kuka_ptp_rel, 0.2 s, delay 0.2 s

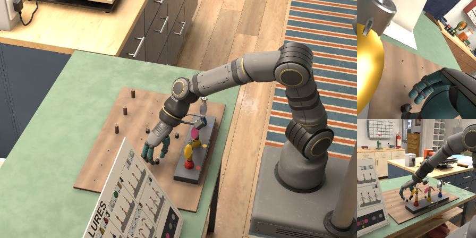R joints -40 13 -42 118 60 42 -91, 464 97 30, 0 0 -100, 64 76 0, 23, tips 12 22 104, 20 57 105, 5 57 105. Torso joints 448. Base. Camera 171 1218 1232, 15 -72 -67, -97 -23 3

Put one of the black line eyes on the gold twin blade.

PTP_REL {A1 -0.14, A2 0.04, A3 -0.14, A4 0.00, A5 0.06, A6 0.03, A7 -0.03}
GRIP(10.6)
SET_thumb({thumb_x 0.1, thumb_y 1.4, thumb_z 0.0})
SET_index({index_x 0.0, index_y -2.8, index_z 0.1})
SET_middle({middle_x 0.0, middle_y -3.9, middle_z 0.1})
